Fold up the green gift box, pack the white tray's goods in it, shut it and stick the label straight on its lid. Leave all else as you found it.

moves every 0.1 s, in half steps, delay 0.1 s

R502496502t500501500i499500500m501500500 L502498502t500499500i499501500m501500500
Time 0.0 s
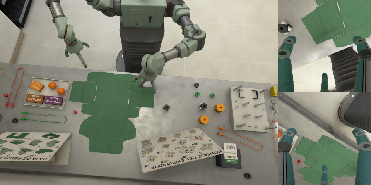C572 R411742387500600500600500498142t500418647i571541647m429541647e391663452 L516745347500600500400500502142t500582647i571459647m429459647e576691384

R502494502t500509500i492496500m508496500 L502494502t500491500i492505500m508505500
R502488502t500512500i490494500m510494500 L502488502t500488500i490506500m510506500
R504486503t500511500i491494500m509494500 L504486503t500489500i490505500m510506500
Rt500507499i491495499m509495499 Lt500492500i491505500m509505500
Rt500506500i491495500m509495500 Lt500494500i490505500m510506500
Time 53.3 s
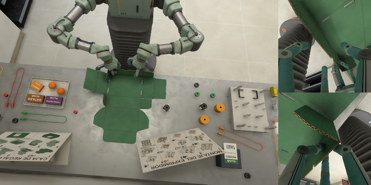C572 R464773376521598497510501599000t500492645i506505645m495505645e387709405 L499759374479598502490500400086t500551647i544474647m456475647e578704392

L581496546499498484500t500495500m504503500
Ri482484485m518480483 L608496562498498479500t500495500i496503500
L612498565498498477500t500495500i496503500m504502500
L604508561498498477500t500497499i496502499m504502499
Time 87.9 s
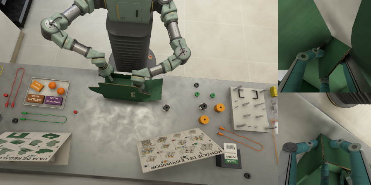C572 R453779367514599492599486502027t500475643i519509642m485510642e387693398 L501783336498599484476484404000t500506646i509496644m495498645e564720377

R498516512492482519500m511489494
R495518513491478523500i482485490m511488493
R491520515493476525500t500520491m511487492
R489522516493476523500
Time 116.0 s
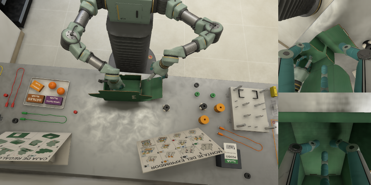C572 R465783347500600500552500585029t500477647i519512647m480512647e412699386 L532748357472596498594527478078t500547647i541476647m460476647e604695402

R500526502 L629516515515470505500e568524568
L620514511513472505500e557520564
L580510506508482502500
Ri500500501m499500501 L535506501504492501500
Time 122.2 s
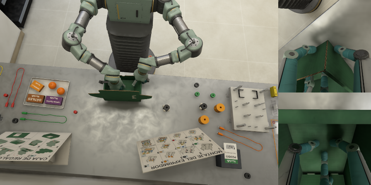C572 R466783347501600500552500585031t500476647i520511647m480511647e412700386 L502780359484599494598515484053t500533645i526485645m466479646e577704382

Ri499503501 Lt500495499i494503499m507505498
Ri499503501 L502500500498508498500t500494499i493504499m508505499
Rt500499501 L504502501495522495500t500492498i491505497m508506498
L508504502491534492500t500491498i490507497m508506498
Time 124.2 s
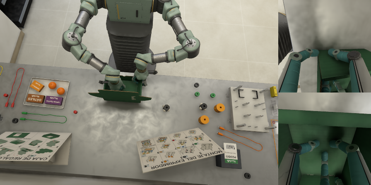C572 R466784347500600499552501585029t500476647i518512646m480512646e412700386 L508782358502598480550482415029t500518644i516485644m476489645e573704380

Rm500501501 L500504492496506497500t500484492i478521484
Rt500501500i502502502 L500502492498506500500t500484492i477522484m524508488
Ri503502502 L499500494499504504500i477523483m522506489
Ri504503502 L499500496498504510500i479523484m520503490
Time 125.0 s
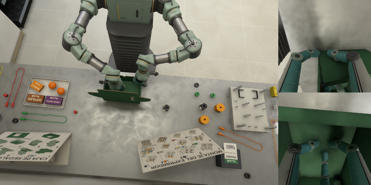C572 R466784347500600499552501585028t500477646i517511646m481511646e412700386 L509782357496598481548485414019t500515643i514486644m483494643e578707382

Ri507504503 L499496496497506514500
L498496498497504514500i481524484
Ri508504502m497501501 L498496498497504514500
Ri509504502 L498496500497504514500i479519484
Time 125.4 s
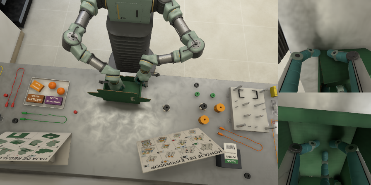C572 R466783346500600499552501585027t500477647i517511646m482512646e412700386 L509782357489597481548488413018t500514642i516491644m483493643e583710384

Li478517484
Rm496501502 L496496497496504507500
hold
Ri507502503 Li478517484
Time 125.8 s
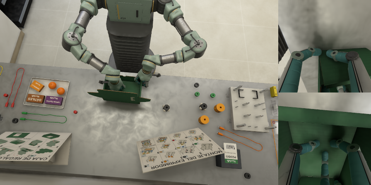C572 R466784346500600499552501585029t500477647i520513646m481512646e412700386 L509782357484597481547491412017t500513642i516491644m483492643e585711385

Lt501489494
Rm495501502 Lt501489494
Rt500501500i506501503 Li477517483
Lt501489494
Lt501489494
Rt500501499m495501502 L494496499496500497500t501493496i483513489m514499494
L490498498496498487500t501496498i487511492m510497497
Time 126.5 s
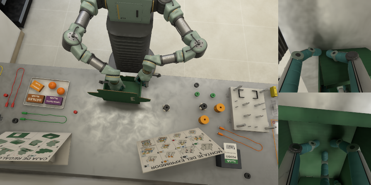C572 R466783346500600499552501585030t500477647i520512646m481511647e412700386 L509782357483597481547491412016t500513642i516491644m484492643e585711385

Rm494502502 L488500500496496477500t501499499i489509494m506495498
Ri506502503 L486502499496496471500t501500500i491508495m504495500
L488502500497496475500t501500500i492506496m501496500
Rm494504502 L487500502497498483500t501497500i492501498m502502500
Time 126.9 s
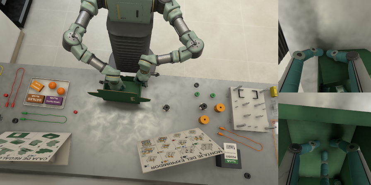C572 R466784347500600500552500585028t500478646i520510646m481510646e412700386 L509782356498598480548483414014t500514642i512498641m485488643e575706381

Ri506503503 Lt501498500i493499499m501503500
Rm493505503 Lt501498500i493498499m501504500
Rt500500501 Lt501498500i494497499
Ri506504504m494505503 L490502500500500500500t501498500i494496499m501504499
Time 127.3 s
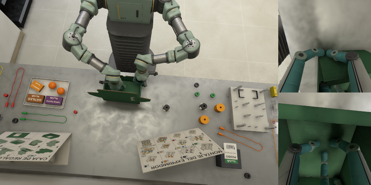C572 R466783347500600500552500585029t500478647i520511646m480510646e412700386 L509782356503598479548480414014t500513643i512497643m484489644e573705380

Lt501499500i494495499m501504499
Rm494505503 Lt501499500i494495499
Rt500499500i505504503 L492502500499502504500t501493496i488497495m508508495
L494502501500502510500t501485491i479502488m518514488
Ri505505503m495505502 L494500501500504518500t501485491i478503487m519515487
L496498501500506522500t501484492i477503488m519516487
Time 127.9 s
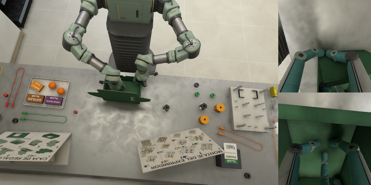C572 R466783347500600500552500585030t500478646i520510647m480511647e412700386 L509783356499598479548482414007t500511641i509497641m487492642e577707381

L495494503500506522500t501486493m515513490
Rt500498501 L495494503500504522500t501486493i478502489m516514489
Rm495505503 L493494503500504518500t502486492i478502488m518515487
Lt502486492i477501487m519516486
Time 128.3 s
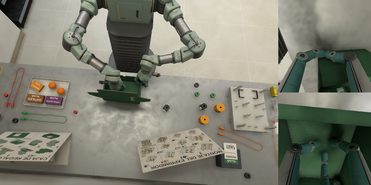C572 R466783347500600500552500585030t500478646i520511647m480511646e412700386 L510782356486597480547489413005t500508641i508498642m487493643e585711385

Ri505505504 L491494502498502508500t502486492i476501487m519517485
Lt502486492i476500487m520517485
Ri504506503m496505502 Lt502485491i475500486m520518484
Rm496505502 Lt502485491
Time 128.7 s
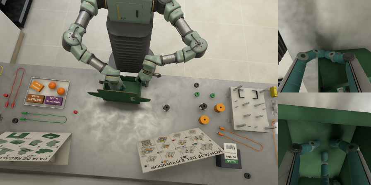C572 R466783347500600500552500585030t500477647i520511647m480512647e412700386 L510782356483597480547490412004t500507642i507498642m486493644e586712385

L489496502t502486492i476498487m519518485
L489498502498502508500t502487493i477497489m518518486
R500496502t500505500i496499501m504499501 L489500502500502512500t502488493i477496489m517518486
R503452494i495498500m504498500 L491502502499502514500t502488493i477495489m516518486
R511408486t500506500i494497500m505497500 L491502502500502512500t502489493m516518486
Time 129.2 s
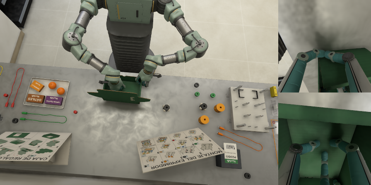C572 R466782346500600501552499585025t500481647i518511648m482511647e412699386 L509782356479596480546492412004t500506642i507498642m485492645e588714386

R516376483496502499500t500506500i494496499m506496499 Lt500491494i483508488m517517486
R536388483495502495500t500506500i494497500m505497500e531440508 Lt500491495i484508489
R562414477490506490500t500506500i494497500m505497500 Lm517516487
R589444473485506485500t500506500i495497500m505497500
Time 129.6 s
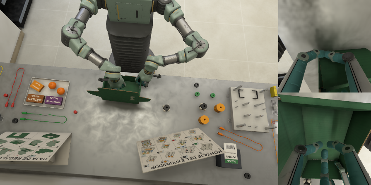C572 R472762342503600497553501584010t500488647i511507647m488507647e417688387 L508782356476595481546493411004t500507643i507499642m485494645e589714387

R608464470483508482500t500506499i494497499m505497499 L500500500500500502500
R618480472485508485500t500506499i494497499m505497499
R623492475490506488500t500504500i495497500m505497500e602520489
R611502483e605524494 L500500502
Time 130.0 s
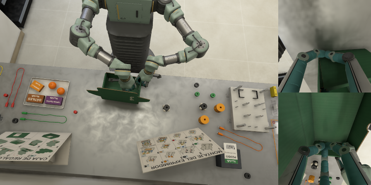C572 R493758336511599488558503582000t500493647i507505648m492505647e431689386 L508782356476595481546494411004t500507643i507499642m485493645e589715387

R590504489496500497500t500503498i495497497m504498498
R558502495t500506498i493495496m506497497
Rt500506497m506497496
Rt500506497i493495496m506496496
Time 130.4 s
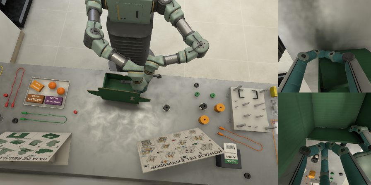C572 R507758334512598487558504582000t500494648i506504648m493504648e444691386 L509782356475595481546494411004t500507643i507499642m485493645e589715387

R497498504t500505497m506497497
Rt500506498m506496497
hold
Rt500505497i493496496
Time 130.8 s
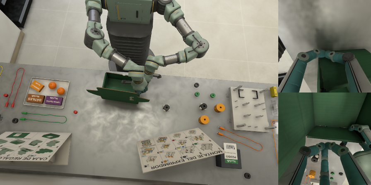C572 R506759334513598487558504582000t500494648i506504648m493504648e444691386 L509782356476595481546494411004t500508643i507499642m485493645e589715387

Rt500504498i495497497m505497498
R495498503t500504497m505497497
R493498503i494496496
Rm506497496
hold
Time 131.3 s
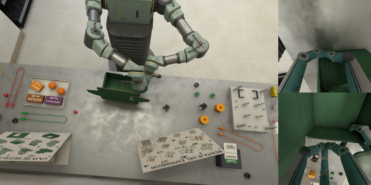C572 R506759334512598487558504582000t500493647i506504648m493504647e443691385 L509782356475595481546494411004t500508643i507499642m485493645e589715387

hold
R494508499500504500500
R490520498500508500500
R486526499500508500500
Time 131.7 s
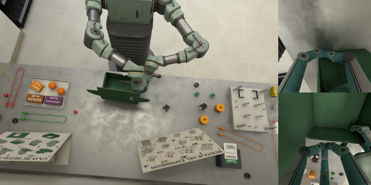C572 R505760334512598487559504580000t500493647i506504648m493504647e443692385 L509782356475595481546494411004t500508643i507499642m485493645e589715387

R487522502
R489518502
R491522502i495497497
R491528502m506497497
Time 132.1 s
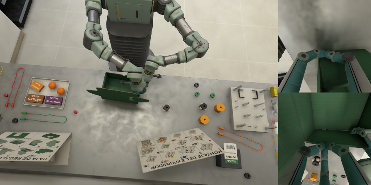C572 R504763334512598486561504579000t500494647i504505646m492504647e442693385 L508783356476595481546494412004t500508643i507500642m485493645e589715387

R493536503t500511494i488492492m514492491 Li484506490
R493542503t500517490i480486486m523487484 Lt500489494i483506490
R493548503t500519488i478484482m526485480
R495548503 Lm518516487
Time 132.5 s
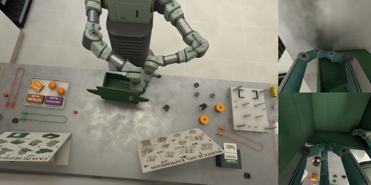C572 R503764333513598485561505579000t500496645i502506644m492503647e441694384 L509783356476595481546494412004t500508643i507500642m485494645e589715387

R497542504i479484484m526487481 Lt500491495i487505492m514511490
R499528504t500509494i488489491m518491487 Lt500497498i495502497m505504497
R499512504t500493500i504499499m502501496 L498496502498500500500t500501500i501500500m499499500
R499496504t500482502i516506502m490508499e508496502 L498494502t500502500i502499500m498499500
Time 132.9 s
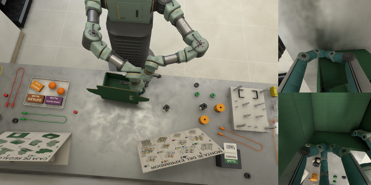C572 R503764333512598485561504579000t500495644i501506643m491503646e441695384 L509783356476595481546494412006t500509643i508499643m484493646e589715387

R499480504t500482503i518507504m489509501e507486504 L500490502498500498500t500503500i502499500m497499500
R499468504t500482504i519507505m491507502 L499488504498500498500t500504500i503498500m497498500
R498468508t500493501i515504503m495503501 L499486506499500496500t500510502i509493502m494495500
R496476507t500499500i505500501 L497486506499500496500t500510503i510492503m495495501
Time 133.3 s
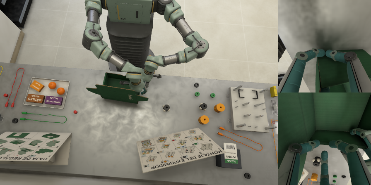C572 R503761333512598486561504579032t500475647i521512647m481511647e441691385 L509781356478596481547493412017t500515644i512496643m480491646e588713387

Ri499499500 L497488504499500496500t500508503i508493503m496496501
Rt500502500 L498490502t500505502i505495502
L498492500498500498500
Lm500499500
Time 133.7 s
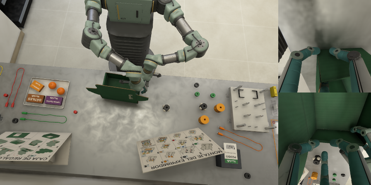C572 R503760334512598486561504579030t500477647i520512647m480511647e441691385 L509780356480596480546492412032t500523647i520489646m476487646e587711386

R499498504 Lt500501500m502500500
L499498504m503501500
Lm502501500
hold
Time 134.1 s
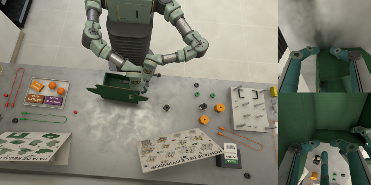C572 R503760334512598486561504579030t500477647i520511647m480511647e441691385 L509780356480596480546491412032t500524647i520488646m479488646e587711386

hold
hold
hold
L499496504
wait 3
Rt500506500i495497500m505497500 L496500497501504496500t500495500i496502500m504502500
L495502493500508492500
R499496504t500506500i495497500m505497500 L494504489500510492500t500495500i496502500m504502500
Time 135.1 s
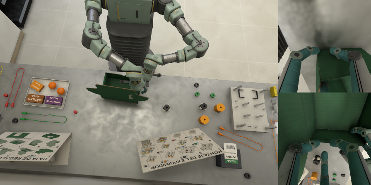C572 R503760334512598486561504579025t500480647i518510647m482510647e441691385 L509780356481596480545491411028t500522647i519489646m480488647e586711386

Rt500506500i495497500m505497500 L492504488500510492500t500495500i496502500m504503500
R499494504t500506500i495497500m505497500 L494504487500510492500t500495500i496502500m504503500
R499494504500502500500t500506500i495497500m505497500 L494504489498510491500t500495500i496502500m504503500
Rt500506499i494497499m505497499 L495502493499508496500t500495500i496502500m505502500
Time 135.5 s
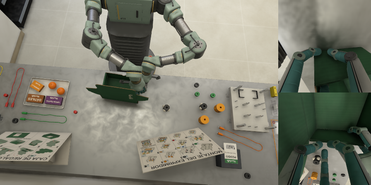C572 R503759334512598486561504579011t500488647i512507647m488507647e441690385 L508781353485597481539488408017t500515647i514492646m485491647e583711384

R499496504t500506499i494497499m505497499 L496502499500504500500t500495500i496502500m502501500
R499496504t500505500i495497500m505497500 L498502502501502504500t500500499i496503500m500500499
R499496504i496497500m504498500 L500502502t500501499i495503499m500500499
R499496504t500502499i497498498m503498498 L500502502501500506500i495503500
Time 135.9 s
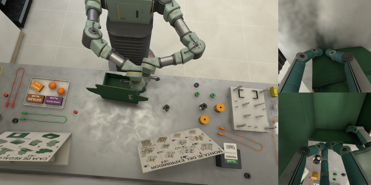C572 R504759334512598486562504579000t500493647i507505648m492505648e441690385 L508782352484597482536488407012t500513647i511494647m485491647e583712384

Rt500506497i493496496m506496496 L500502502i495502500
R499496504m506496496 L500502502501502506500i494502500
Rm506496497 Lt500496498i493503496m506504497
R499496504 Lt500487494i483509488m518510490
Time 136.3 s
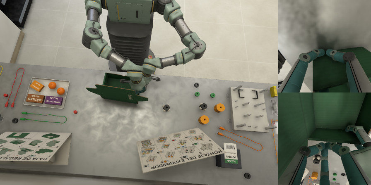C572 R504759334512598486562504579000t500494647i506504647m493504647e442690386 L508782352481597482536490407010t500513646i508497648m484491647e585713385

R497496504 L498498502500500502500t500480488i474514478m528515481
Lt500480487i472514476m530515478
Lm530515478
hold
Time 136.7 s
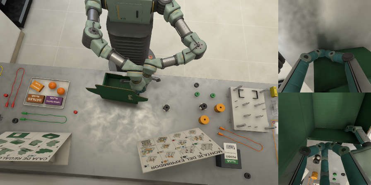C572 R504759334512598486562504579000t500494647i506504647m493504647e441690386 L508783352480596483536491407004t500508644i506500645m486493646e585714385

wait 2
R498508500500502500500t500505498m506497497
R497520495500504500500
R494526497
R492522500
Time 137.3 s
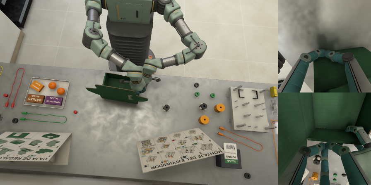C572 R504761333511598486563504578000t500494647i507504647m493505647e442692385 L508783352480596483536491407004t500508644i506500645m486493646e585714385

R493518503t500504497i494497497
R493518505i495497497
R495526503m505497497
R495532503500500500500t500504498
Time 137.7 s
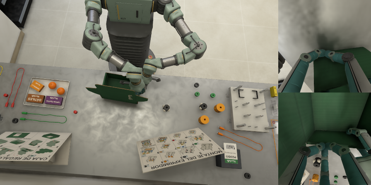C572 R503763334512598486563504578000t500494647i505504646m493504647e441693385 L508783352480596482536490407004t500508644i506500645m486493646e585714385

R496538501t500512493i487491491m516491489
R495546503t500520487i477485482m526485479 Lm529515479
Rt500524484i473482477m531483473
R497544504t500522486i474482478m530483474
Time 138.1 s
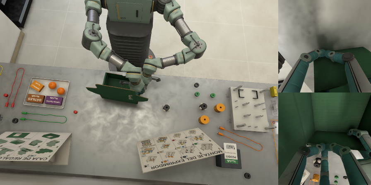C572 R502764333512598484563505577000t500496644i503505644m493504647e440694384 L508783352480596482536490407004t500508644i506500645m486494646e585714385

Rt500522486m531482474
R499542506i475481479
hold
hold
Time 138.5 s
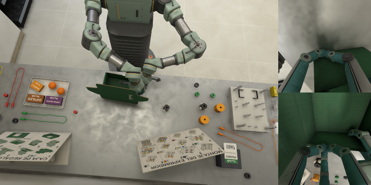C572 R502764333512598484563505577000t500497644i500507643m491503647e440694384 L508783352480596482536490407004t500508644i506500645m486494646e585714385

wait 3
Lt500482489i473512478m528515480
Lt500491495i486506491m514508492
Lt500501500i500500501m500500501
Lt500501500i501499500m499499500
Lt500502500i502499500m498498500
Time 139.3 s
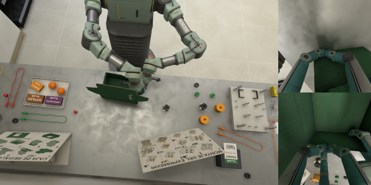C572 R502764333512598484563505577000t500498644i499508643m491503647e440694384 L508783353480596482536490407007t500511645i508500646m484493647e585714385

Lt500503499i503498499m498498499
Lt500510500i512491499m493495499
Lt500514501i515488500m494495500
Lt500513502i511490501m497497501
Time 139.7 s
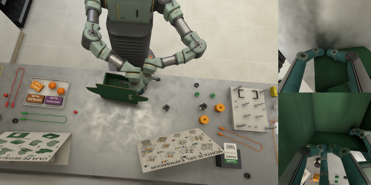C572 R502764333512598484563505577000t500498644i499508643m491503647e440694384 L508782353479596482536491407025t500520645i517493645m479489646e585714385

Lt500504501i505495501
hold
Lt500498501
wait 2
L500496500
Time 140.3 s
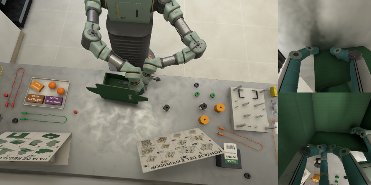C572 R502764333513598484563505577000t500498644i499508643m491503647e440694384 L508782353480596482536491407033t500524647i522488646m479488647e585714385

R503540507 L500492498
R503536507 L500488498500500502500
R503530507 L500488498
R503524507 L500490500
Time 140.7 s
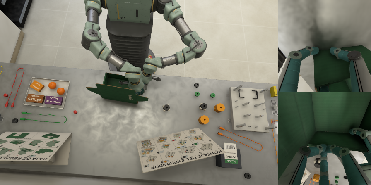C572 R502764333512598484563505577000t500498644i499507643m491503647e440694384 L508781353479596482536491407033t500524647i522488646m479488647e586713385

R505516507
R505510507
R505508507
R503508507
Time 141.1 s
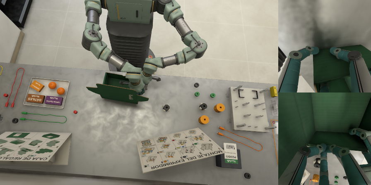C572 R502764333512598485563504577000t500497644i499507644m491502647e440694384 L508780352479596482536491407033t500524647i522488646m479488647e586713385

hold
R501508506
hold
Rt500522486 L500498502
R501514506e506510499
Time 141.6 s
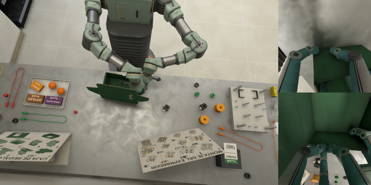C572 R502764333512598485563504577000t500497645i499507644m491502647e441694384 L508780352479596482536491407033t500524647i522488646m479488647e586713385

R499524506e507514497
R496532507
R496538507
R499544506
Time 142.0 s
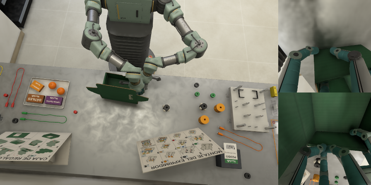C572 R502764333512598484563505577000t500498644i499508644m491502648e440693385 L508780353479596482536491407033t500524647i522488646m479488647e586713385

R501550506
R501550506
hold
R501550506
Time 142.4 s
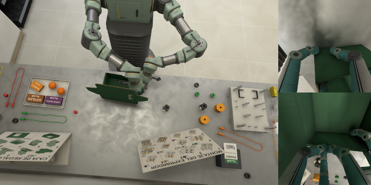C572 R502764333513598483563505577000t500498644i499508643m491502648e440694384 L508780353479596482536491407033t500524647i522488646m479488647e586713385

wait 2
R503538507
R505524507
R507516505
R507508505
R505504507 L500496502500500502500
